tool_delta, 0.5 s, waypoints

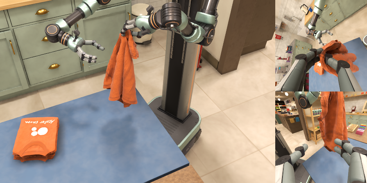R -184 883 1205, 91 26 -32, -33 0 -94, 70, tips 0 -44 146, 12 43 147, -12 43 146. L -40 691 1087, -70 58 42, 68 71 17, 0, tips 0 6 146, 12 -2 146, -12 -6 147. Base. Camera 1162, 0 68 73, 100 -1 0

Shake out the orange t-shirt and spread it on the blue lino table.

R496504544487508503499t500500500i500500500m500500501 L500500500500500500500t500470481i500522487m500524486 B500499500
